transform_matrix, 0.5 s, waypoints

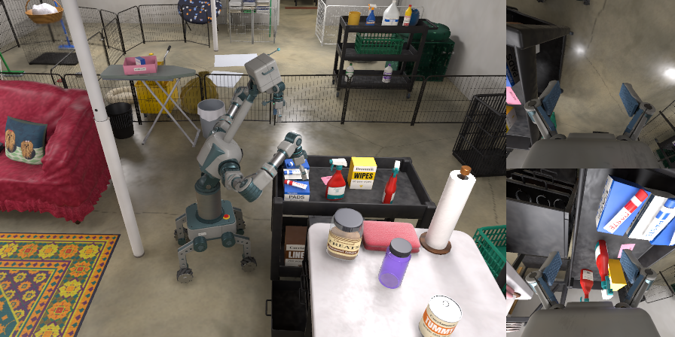R 467 -402 955, 27 1 -96, 0 100 1, 96. L 514 236 936, 0 0 -100, 0 100 0, 96. Base. Camera -101 -1830 2086, 17 79 -59, 98 -22 0
right matrix: -0.964 0.000 0.266 0.467 0.004 1.000 0.013 -0.402 -0.266 0.014 -0.964 0.955; gripper: 0.096
left matrix: -1.000 0.000 -0.004 0.514 0.000 1.000 0.002 0.236 0.004 0.002 -1.000 0.936; gripper: 0.096
base: 0.000 0.000 0.000

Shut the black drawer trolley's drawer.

right matrix: -0.962 0.001 0.272 0.467 0.004 1.000 0.010 -0.403 -0.272 0.011 -0.962 0.955
left matrix: -1.000 0.000 -0.002 0.513 0.000 1.000 0.003 0.235 0.002 0.003 -1.000 0.937
base: 0.001 -0.114 -0.240
